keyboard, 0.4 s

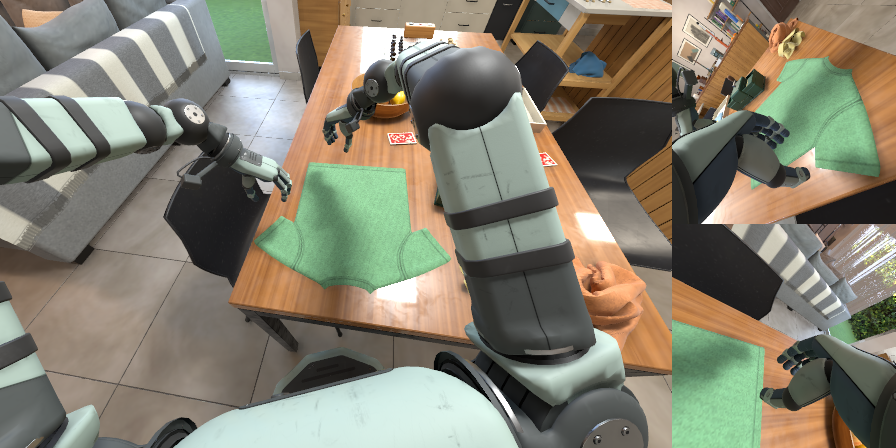R 6 396 526, 1 100 -1, -76 1 65, 39, tips 13 13 104, 18 65 105, 3 65 105, -10 66 102. L -147 405 354, 0 100 -1, -100 -1 -9, 48, tips 12 -9 104, 18 -70 106, 4 -70 105, -10 -70 102. Base. Head -12 55. Camera 1266, 0 82 57, 100 0 0

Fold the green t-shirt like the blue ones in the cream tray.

R> a28 f32 w16 i1 q9 L> d1 f27 s16 e12 x1
